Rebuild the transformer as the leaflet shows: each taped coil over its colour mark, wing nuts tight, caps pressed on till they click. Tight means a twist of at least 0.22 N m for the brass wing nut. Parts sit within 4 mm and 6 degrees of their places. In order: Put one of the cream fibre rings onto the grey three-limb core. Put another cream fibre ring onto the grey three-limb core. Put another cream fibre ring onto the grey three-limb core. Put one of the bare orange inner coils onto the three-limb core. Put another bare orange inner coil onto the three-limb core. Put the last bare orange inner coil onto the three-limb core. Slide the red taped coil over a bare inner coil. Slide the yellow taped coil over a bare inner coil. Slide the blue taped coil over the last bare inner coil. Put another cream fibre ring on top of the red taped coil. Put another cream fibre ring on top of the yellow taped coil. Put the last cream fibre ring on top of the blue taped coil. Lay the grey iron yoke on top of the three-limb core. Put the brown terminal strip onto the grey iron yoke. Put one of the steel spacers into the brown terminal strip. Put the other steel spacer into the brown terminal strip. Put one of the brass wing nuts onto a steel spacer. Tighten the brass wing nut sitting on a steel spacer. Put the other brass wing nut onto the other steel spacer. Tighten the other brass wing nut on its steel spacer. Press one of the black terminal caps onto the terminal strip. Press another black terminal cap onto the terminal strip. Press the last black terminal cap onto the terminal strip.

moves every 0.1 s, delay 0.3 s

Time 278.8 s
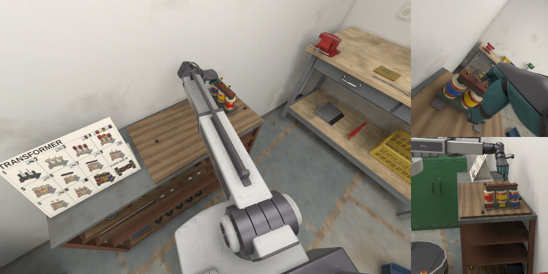C555 R506667461525596516579470554042t515505621i513589621m507536586r492532578l482532571e483625412

R511501511t499500500i502502500
R514500506i502505500
R515500501i501507500
R515500496i500508499
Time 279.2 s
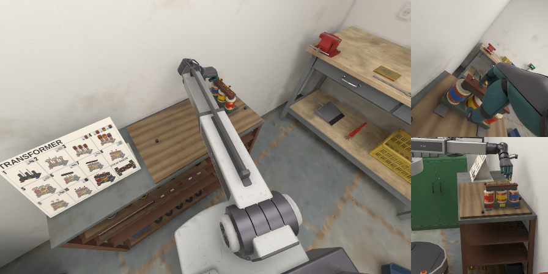C555 R508667466525596516579471554039t515505621i516583622m507536586r492532578l482532571e485625417

R513500492i499510499
R509500488i498509498
R504500485i498507499
R499500485i497503499
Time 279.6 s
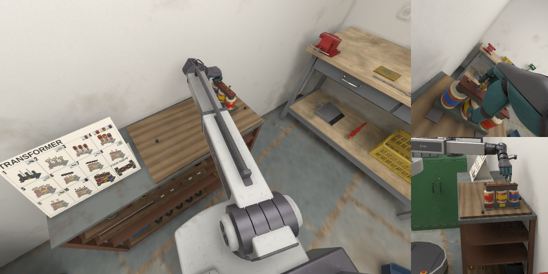C555 R514667465524596516579471554041t514505621i518587622m507536586r492532578l482532571e490625415

R493500488i497499500
R488500491t501500500i497495500
R486501496i498493501
R486501501t500499500i499491501
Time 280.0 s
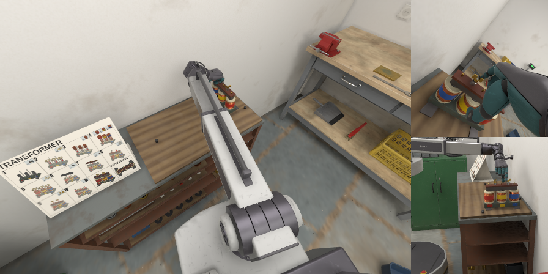C555 R513667459524596516579471554046t514505621i515598620m507536586r492532578l482532571e490625410

R487501507t499500500i501491502
R489500512t500499500i502491502
R495500514i502493501
R501500515i502497501
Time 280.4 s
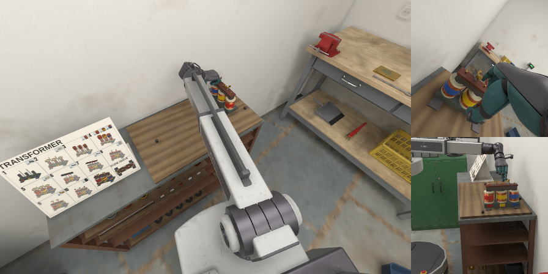C555 R507667459525596516579470554044t515505621i512593620m507536586r492532578l482532571e484625410

R506501514t499500500i503499500
R510501512t500501500i503502500
R513500507i502504500
R515500502i501506500
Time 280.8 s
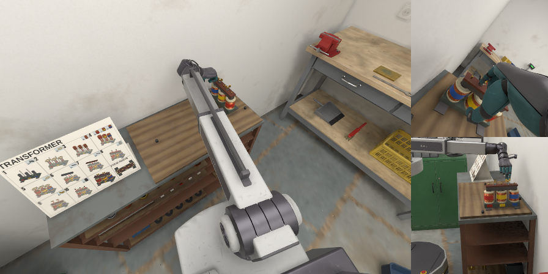C555 R507667465525596516579471554040t515504621i515584622m507536586r492532578l482532571e484625416

R515501497i500508499
R513501492t500499500i499510499
R509500488i498509499
R505500485i498507499
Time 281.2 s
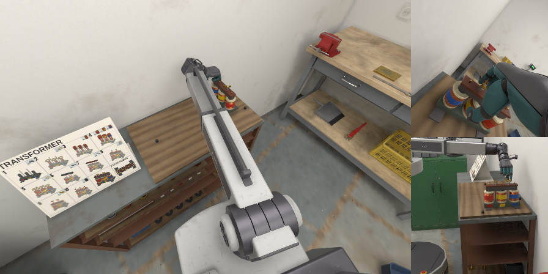C555 R512667466524596516579471554039t515506621i517584622m507536586r492532578l482532571e489625417

R499500485i497504499
R493500487i497500500
R489500491i497496500
R487500495i498493501
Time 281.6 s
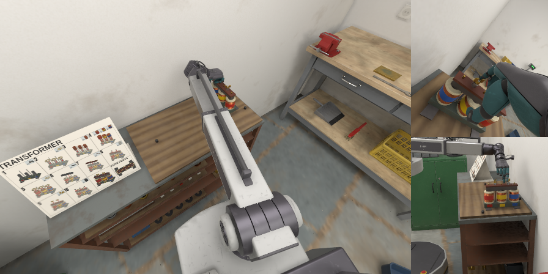C555 R514667460524596516579471554046t515505621i516597620m507536586r492532578l482532571e491625411

R486501501i500491501
R486501506t499500500i501490502
R489501511t500501500i502490502
R494500514t500501500i502492501
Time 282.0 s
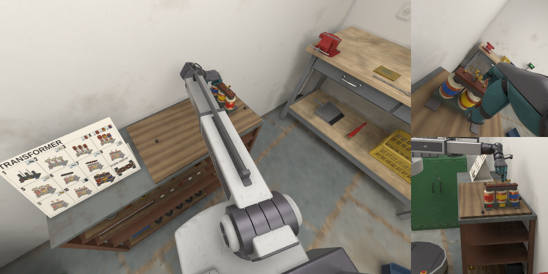C555 R509667458525596516579470554046t515505621i513596620m507536586r492532578l482532571e486625409

R500500515t501500500
R505501515t500499500i503499500
R510501512i502503500
R514500507i502506500
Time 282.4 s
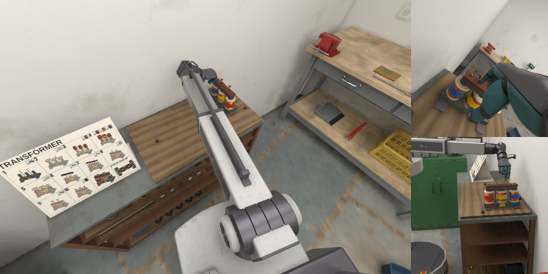C555 R506667463525596516579471554039t515506621i514584621m507536586r492532578l482532571e483625415

R515500502i500507500
R516500497i499508500
R514500492i498509499
R510500488i498509499
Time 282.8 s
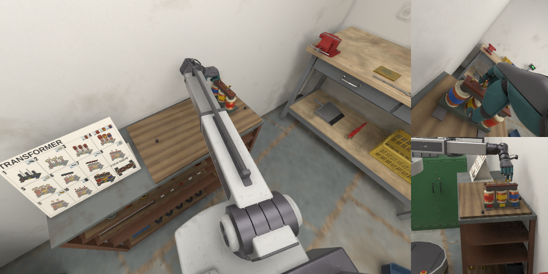C555 R511667467524596516579471554040t515505621i517584622m507536586r492532578l482532571e487625417

R504500486
R499500486
R494500487i497499500
R490501490i497496500
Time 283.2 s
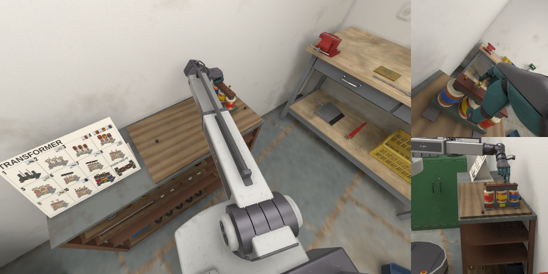C555 R515667462524596516579471554045t515505621i517595621m507536586r492532578l482532571e491625413

R489501494i498493501
R489500498i500491501
R491500501t499500500i501491501
R494501502i502491501
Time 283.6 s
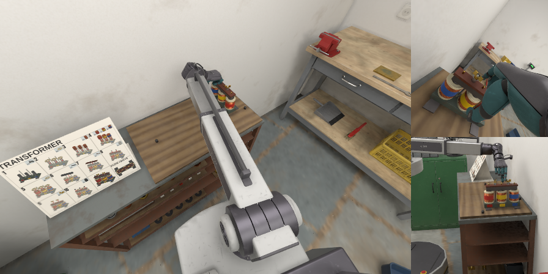C555 R511667458525596516579470554046t515505621i513597620m507536586r492532578l482532571e488625409

R496501502i502492501
Ri502493501
Ri503497501
hold
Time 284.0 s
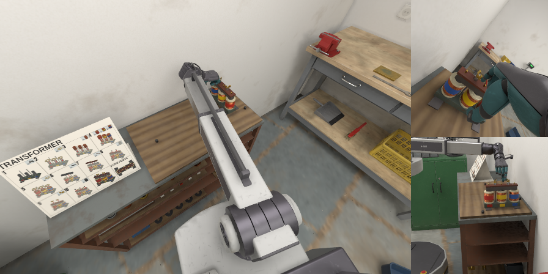C555 R508667458525596516579471554042t514505621i513588621m507536586r492532578l482532571e485625409

R501499501t501500499i502500498
R502494501t501505493i501498492
R502489501500498500500t501508488i501495487
R503489502499495501500t501511487i501493486
R505493503497490501500t502511490i502491491
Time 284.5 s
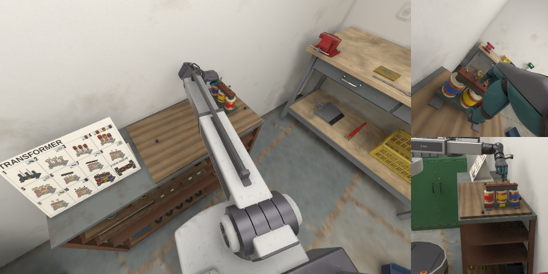C555 R509665458524596516579471554037t515508617i515584617m507536586r492532578l482532571e486624409

R507497505496484502500t502511494i502490496
R509499507495481503500t501510497i501491499
R509499508495479503500t501511498
R509499508495479503500i500495499
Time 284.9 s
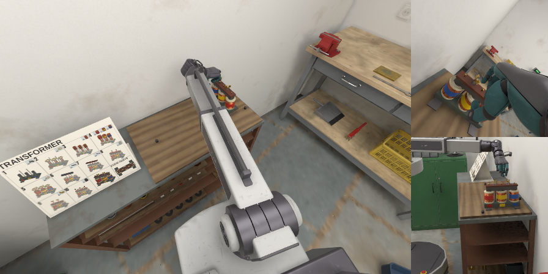C555 R510663459520597516570474566020t517520606i517575606m507536586r492532578l482532571e491620407

R509499507495479503500t500500499i501495499
R509499508495478503500t500499500
R510499508495478503500t500499500
R509499508495479503500t500503500
